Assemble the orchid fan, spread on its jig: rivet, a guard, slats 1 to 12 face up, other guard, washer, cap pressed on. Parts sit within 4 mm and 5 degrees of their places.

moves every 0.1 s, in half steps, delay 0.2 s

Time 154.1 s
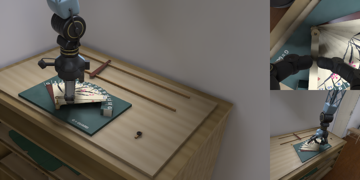C532 R459655484500600507490493599006t500484658i530612667m500513659r470610667e434478450

R500516500
R500516500t500503498i500499501m500497500
R500514500
R500510500
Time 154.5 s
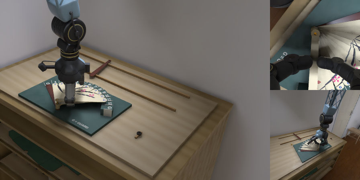C532 R459658484500600506490494599006t500484658i530612667m500513659r470610667e436480451

R500508500
hold
hold
hold
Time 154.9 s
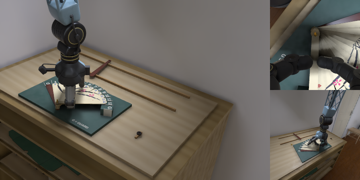C532 R459660484500600507490493599006t500484657i530611668m500513660r470610667e437482452

R499500497500502500500m500496498
R499500497500504500500
hold
R500502500
hold
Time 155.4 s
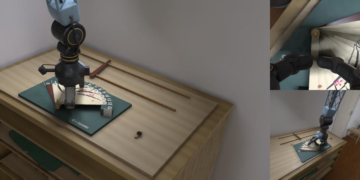C532 R459661483500600507491493599006t500484657i530611668m500513660r470610667e437482452

hold
hold
hold
hold
